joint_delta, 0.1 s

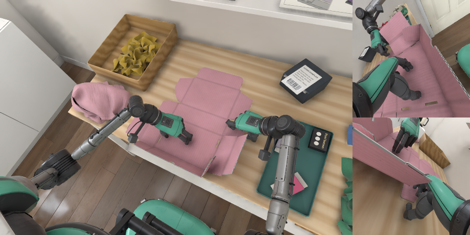R joints 50 22 -27 58 76 -80 -76, 583 -153 8, 2 13 -99, 14 98 13, 29, tips 16 17 107, 16 78 107, 6 44 74, -10 40 66, -21 39 59. L joints 32 24 -31 98 60 -79 -47, 466 58 17, 1 0 -100, -16 99 0, 70, tips 15 -4 124, 24 -89 125, 6 -88 125, -10 -40 64, -21 -39 57. Torso joints 231. Base. Camera 273 -211 776, 31 36 -88, 46 -87 -19

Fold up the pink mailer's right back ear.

R506497499489500500496501t500500500i500500500m500500500r500500500l500500500 L495498497485498508489485t500493500i500503500m500502500r500500497l500500499 B500500500
